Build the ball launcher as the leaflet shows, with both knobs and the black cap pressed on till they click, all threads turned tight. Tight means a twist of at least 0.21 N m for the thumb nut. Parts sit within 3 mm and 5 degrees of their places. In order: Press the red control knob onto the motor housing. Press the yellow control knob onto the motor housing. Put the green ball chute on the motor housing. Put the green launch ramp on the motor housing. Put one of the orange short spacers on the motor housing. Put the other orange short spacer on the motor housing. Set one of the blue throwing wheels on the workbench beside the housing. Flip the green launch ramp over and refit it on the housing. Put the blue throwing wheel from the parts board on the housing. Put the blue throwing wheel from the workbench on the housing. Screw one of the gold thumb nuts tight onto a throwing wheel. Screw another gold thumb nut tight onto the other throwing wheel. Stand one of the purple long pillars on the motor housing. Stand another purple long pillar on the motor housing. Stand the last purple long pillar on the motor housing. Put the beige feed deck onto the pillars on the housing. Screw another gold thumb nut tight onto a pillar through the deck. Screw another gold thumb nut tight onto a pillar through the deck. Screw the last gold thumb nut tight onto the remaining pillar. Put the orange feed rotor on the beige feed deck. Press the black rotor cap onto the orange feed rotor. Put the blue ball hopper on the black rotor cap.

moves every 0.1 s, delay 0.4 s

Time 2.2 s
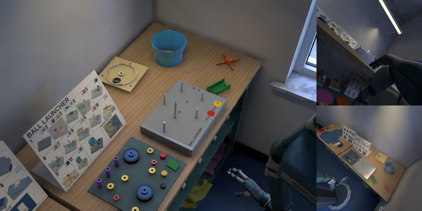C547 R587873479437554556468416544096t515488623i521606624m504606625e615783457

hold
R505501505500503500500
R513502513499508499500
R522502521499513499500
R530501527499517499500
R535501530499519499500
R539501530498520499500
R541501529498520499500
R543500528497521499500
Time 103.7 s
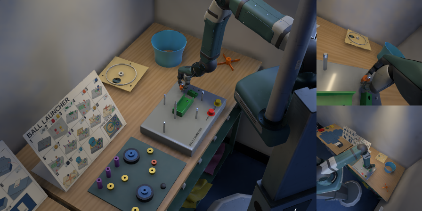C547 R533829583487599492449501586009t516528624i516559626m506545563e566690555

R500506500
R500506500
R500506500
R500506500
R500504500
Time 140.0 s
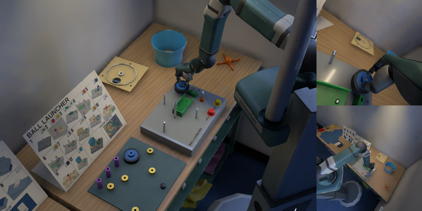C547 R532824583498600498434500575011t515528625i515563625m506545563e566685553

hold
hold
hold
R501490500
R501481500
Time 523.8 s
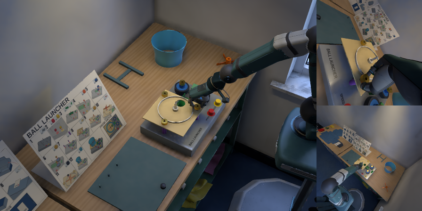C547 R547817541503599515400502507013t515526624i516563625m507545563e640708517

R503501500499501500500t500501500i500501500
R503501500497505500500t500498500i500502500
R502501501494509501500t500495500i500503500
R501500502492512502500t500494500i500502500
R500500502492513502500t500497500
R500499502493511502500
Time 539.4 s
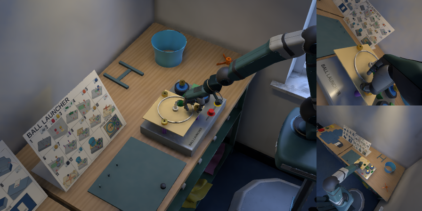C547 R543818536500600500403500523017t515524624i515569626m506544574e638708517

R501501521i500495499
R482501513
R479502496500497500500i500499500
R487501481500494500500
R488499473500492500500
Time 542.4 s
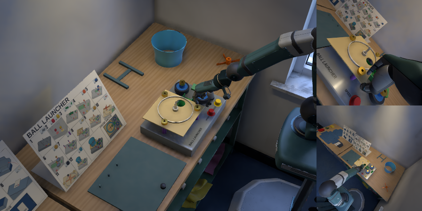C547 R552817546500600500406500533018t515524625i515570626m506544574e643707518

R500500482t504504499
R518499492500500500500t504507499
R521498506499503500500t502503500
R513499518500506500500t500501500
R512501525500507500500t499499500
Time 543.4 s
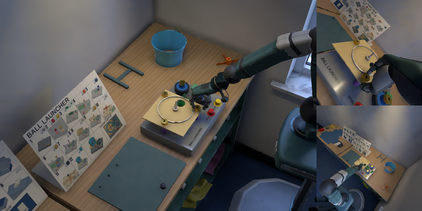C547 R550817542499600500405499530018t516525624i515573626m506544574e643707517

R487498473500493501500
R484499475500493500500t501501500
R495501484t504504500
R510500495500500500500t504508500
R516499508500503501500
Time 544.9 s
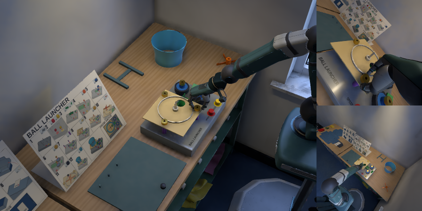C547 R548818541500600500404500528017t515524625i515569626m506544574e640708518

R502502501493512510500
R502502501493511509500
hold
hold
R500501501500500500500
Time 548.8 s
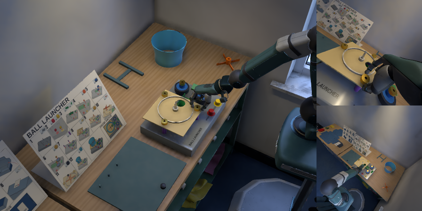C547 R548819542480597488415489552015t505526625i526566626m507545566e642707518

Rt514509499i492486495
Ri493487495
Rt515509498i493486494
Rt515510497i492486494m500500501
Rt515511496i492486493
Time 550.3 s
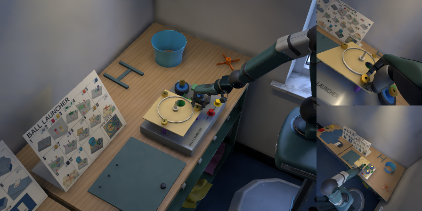C547 R548819542480597488415489552010t508529624i515564626m507545570e642707518

Rt486508500i513493500
Rt495510499i505491499
Rt505513499i496487498
Rt512516498i491484495
Rt514509500
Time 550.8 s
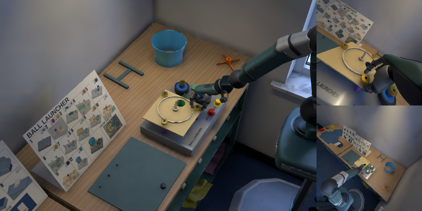C547 R548819542480597488415489552013t503527625i528565626m507545570e642707518

Rt514509499i493487495
Rt514509498i493487495
Rt514510497i492487494
Rt515511497
Rt516512496i493486494
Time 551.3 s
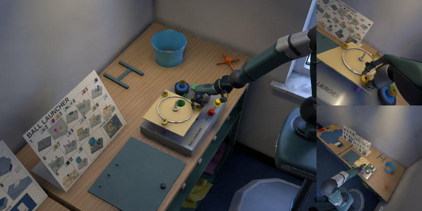C547 R548819542480597488415489552002t502535625i529559626m507545570e642707518

Rt517513496i494485494
Ri494485494
Rt517515496
Rt513514496
Rt512508498i498491497
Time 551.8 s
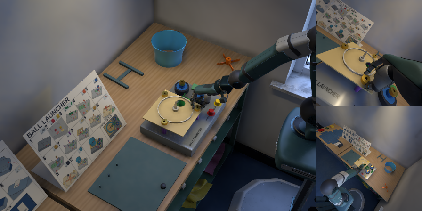C547 R547819541480597488415489552005t503533624i523561626m507545570e642707518

Rt512498500i497501499
Rt511493501i498506500
hold
Rt503497500i500503500
Rt500499500i501501500
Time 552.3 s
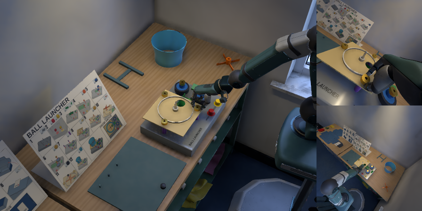C547 R548819542480597488415489552009t507530624i516563626m507545570e642707518

hold
Ri499500500
Ri500501500m500500502
hold
Rt499503500i500496500m500499504
Rt499505500i500494500
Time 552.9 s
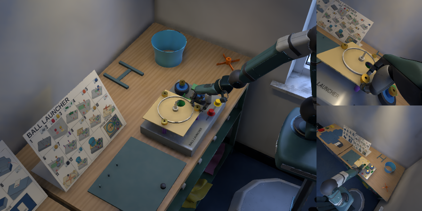C547 R548819542480597488415489552018t516524624i516568626m507545570e642707518

Rt500505500i500494500
Rt500500499i500493500
Rt500504499i500494499
Rt501511497i502489496m500500498
Rt502517496i503485494m500500497
Rt502517496
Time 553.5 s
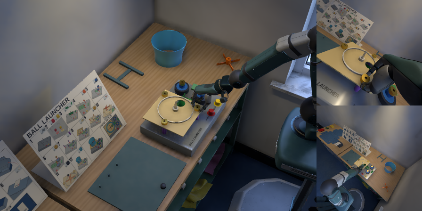C547 R548819542480597488415489552013t515526625i515565626m507544574e642707518

Ri502485495m500500497
Rm500500497
Rm500500497
Rt502511498i502489497m500500497
Rt502513497i502487496m500500497
Rm500500497
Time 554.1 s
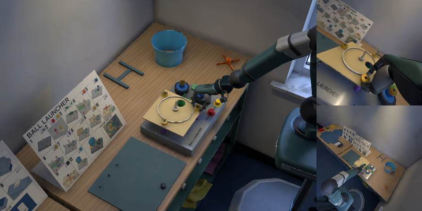C547 R548819542480597488415489552011t515527624i515563625m507544570e642707518

Rm500500497
Rt502515496i503485495m500500497
Rt502516496i503484495m500501498
hold
hold
hold
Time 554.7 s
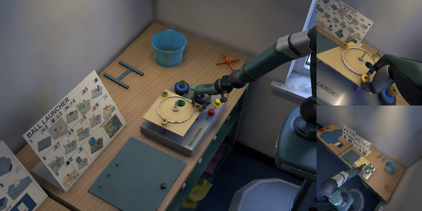C547 R548819542480597488415489552012t515527624i515563625m507544565e642707518

Rt502513497i502488496m500500501
Rt500499500i500501500m500500502
Rt499495500i501505500m500500503
Rt495496500i505503500
Rt489501500i511499500m500500502
Rt486506500i514494500m500499502
Rt487508500i511493500
Rt496509500i503491499m500500502
Rt506513499i495488497
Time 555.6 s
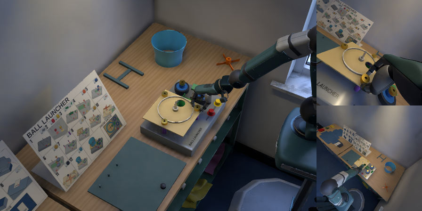C547 R548819542480597488415489552017t513524624i517567626m507545566e642707518

Rt513516498i491484495
Rt514509499m500500501
Rt514508499i493486495
Rt514508498i493486494
Rt514509498i492486494
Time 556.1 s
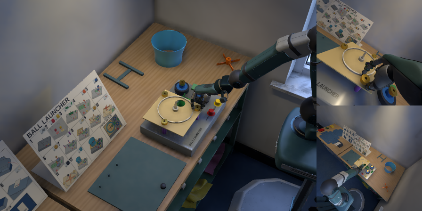C547 R548819542480597488415489552003t500534625i531559626m507544568e642707518

Rt515510497i492486494
Rt516511497i492486494
Rt517511496
Ri495484493
Rt518512496i497484494
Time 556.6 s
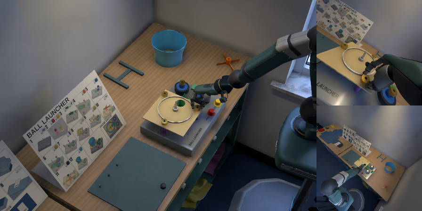C547 R548819542480597488415489552003t502534623i526560626m507544569e642707518

Rt514494502i495502500
Rt514491502i497504500m500500501
Rt512490502i498506500
Rt503495501i502503500
Rt493499500i509500500
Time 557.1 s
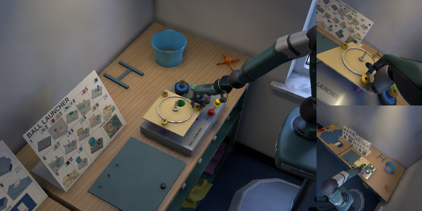C547 R547819542480597488415489552004t503534622i517561626m507544569e642707518

Rt485504500i514496500
Rt484508500i514493500
Rt492509500i508492499
Rt503512500i499489498
Rt511515498i492485495
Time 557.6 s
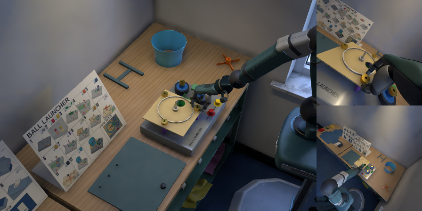C547 R548819542480597488415489552017t510523624i521567626m507544570e642707517

Rt512515497i490483494
Rt513509499i492486495
Rt514508499i493486495
Rt514509498
Rt515510497i493486494
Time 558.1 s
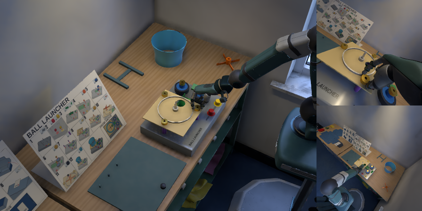C547 R548819542480597488415489552002t501535624i530559626m507544570e642707518

Rt516510496i492486493
Rt517511496
Ri494484494
Rt518512497i497484495
hold
Rt513507498i501489496
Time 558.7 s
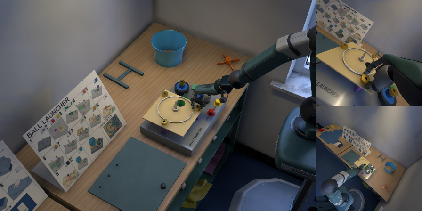C547 R547819542480597488415489552003t502534623i524561626m507544570e642707518

Rt512496501i500499499
Rt512489502i499507500
hold
Rt504495501
hold
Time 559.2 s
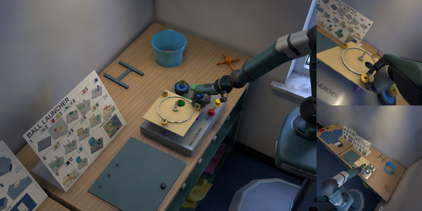C547 R548819542480597488415489552004t505533622i516561626m507544570e642707518

Rt499499500i501500500
Rt500501500i500500499
Ri500501500m500500502
Rm499500502
Rt500501500i500502500m499500502
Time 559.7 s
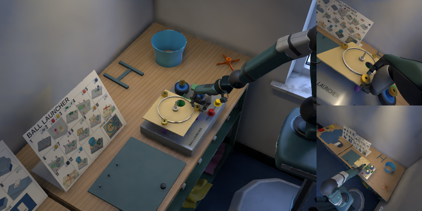C547 R548819542480597488415489552019t515523624i516568626m507544570e642707517

R501497502500501500500t500491500i500510500m499500502
R503490506500502500500
R507486515500504500500
R512489527501506500500m500499501
R517494539503507498500
R521498549504507496500
R524500553505507495500
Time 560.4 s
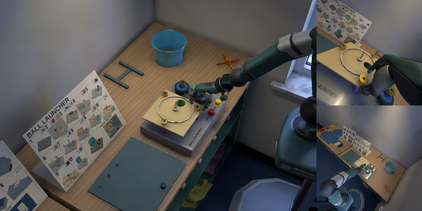C547 R549816543479597488416489554030t515516625i515577626m506544573e644707517

R525502555506506494500
R525503557506505493500
R526505558506505493500
R526505557505505493500
R526507557505504492500
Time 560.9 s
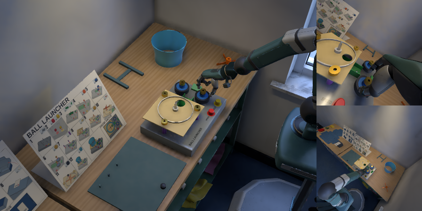C547 R558814564483599496423489563031t515515624i515579626m506543574e648706518

R526507557505504492500
R526508558504504493500
R526508557504504493500
R526509556503504494500
R526511556503504494500
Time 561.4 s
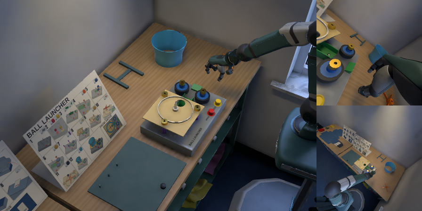C547 R570817592496600505427493568031t515515624i515579626m506543574e644708526

R526512556502504495500
R526514556502505496500
R526515555501507497500
R525517552501507499500
R522518545501507499500
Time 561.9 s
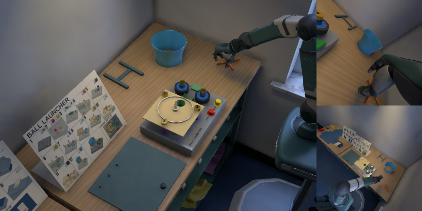C547 R583821620507599510431498573031t515515624i515579626m506543574e640712539

R518519535501505500500
R512520523501504500500
R507518514
R504514506
R501508502
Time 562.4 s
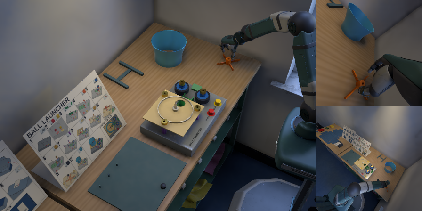C547 R594830644512599509440500580031t515515624i515579626m506543574e638721556

R500505500
hold
hold
hold
R501506502t500506500i500495500
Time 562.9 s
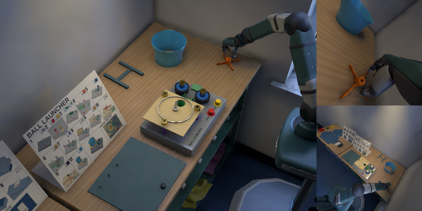C547 R596837649512599509442499581031t515515624i515579626m506543574e637726563

R502513504
R502517503499500500500t500506500i500495500
R501515501t500505500i500495500
R501510500500500500500i500495500
R500506500t500504500i500495500
R500503500t499504500i499494500
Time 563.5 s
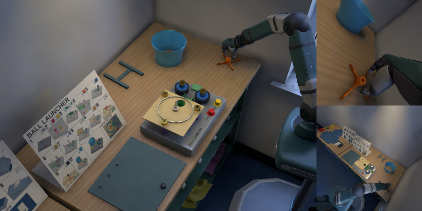C547 R597839650512599510442499582026t516518625i515575626m506543574e636727564

Rt499505500i499494500
Rt500505500i500494500
Rt500501499i500498499
Rt500506498i501492498m500500499
R500500500499501500500t501512497i502487496m500500497
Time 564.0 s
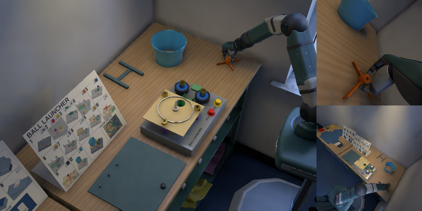C547 R597844650513599509442500582016t516524625i515568626m506543574e635730567

R501501500498505503500t502517496i503484495
R501502501497509506500i502485495m500500497
R502502501495514509500m500500497
R502502501494518511500m500500497
R503502501494519512500m500500497
R503502501495518512500
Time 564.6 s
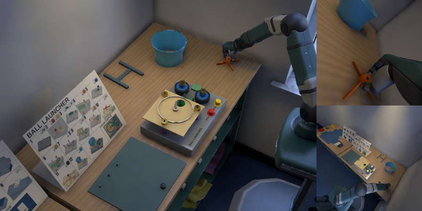C547 R597845650511599508444500583012t515527624i516564625m506543572e635730567

R502502501496515510500m500500497
R502501500498511507500
R501496499499506504500m500500497
R499490498
R495480493500499500500
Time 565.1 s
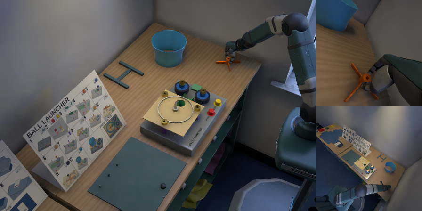C547 R597845651494600498470500595012t514527624i515564625m506544568e637730568

R489474485500497500500m500501498
R482469473500494500500
R476468464500491499500
R471470458501489498500
R469473456501487498500
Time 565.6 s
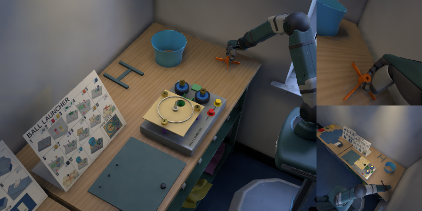C547 R597841650486599497479500598012t515527624i515564625m506544564e638728565

R468476454500486498500
R467477453500486497500
R466479453501485498500
R465479452501484498500
R465481451501484498500
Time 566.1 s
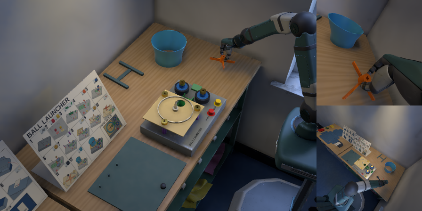C547 R585826632489599497464499593012t515527624i515564625m506545562e638717550

R465481450501484498500
R465483450501483498500
R465483450501483498500
R465484449501483498500
R465484449501483498500
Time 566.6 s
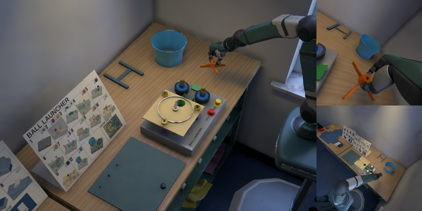C547 R570815609494600497441499581012t515527624i515564625m506545562e639711535

R464485449501483499500
R464486448501484499500
R464487448501484499500
R465487448501484499500
R465489447501485500500
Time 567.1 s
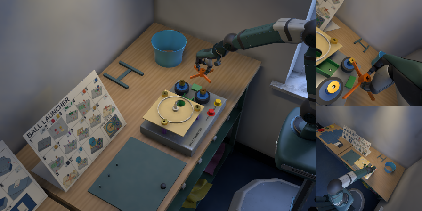C547 R553806585499600499420500561012t516527624i515564625m506545562e640709526

R465491447500487500500
R468493452500489500500
R472496458500490500500
R479501467500493501500
R485507476499495501500
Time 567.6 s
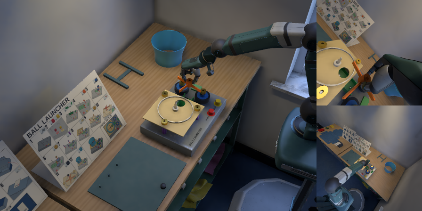C547 R537800561501600502407500536012t516527624i515564625m506545562e638709521

R492509487
R496508494
R499505498
R500502499
hold
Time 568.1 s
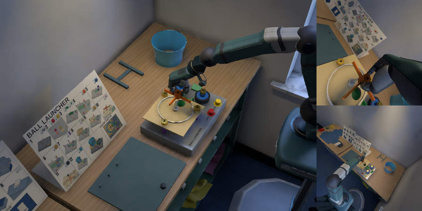C547 R525799543500600502402500522012t516527624i515564625m506545562e632710519

hold
R500500500
R500501500501498499500
R500501500502497499500
R499501500502496499500
R500502500502496499500
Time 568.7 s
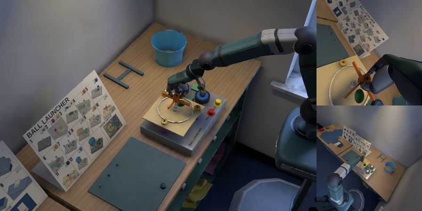C547 R524802541500600502402500521012t516527624i515564625m506545562e630711519

R500504500
R500505500501499500500t500517495
R500505500
R500505500
R500506500
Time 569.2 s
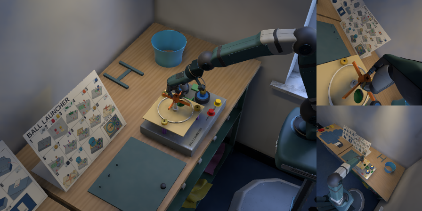C547 R524802541502600505401501516012t516527624i515564625m506545562e629711519

R500506500
R500506500
R500505500
R500505500
R500506500
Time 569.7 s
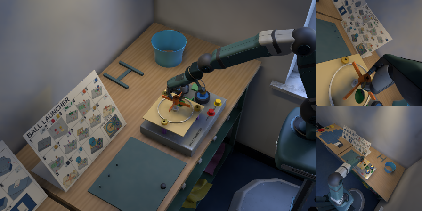C547 R523805541501600506401501516012t515527624i515564625m506545562e628711519

R501506500
R501506500
R500505500
R500506500
R500506500
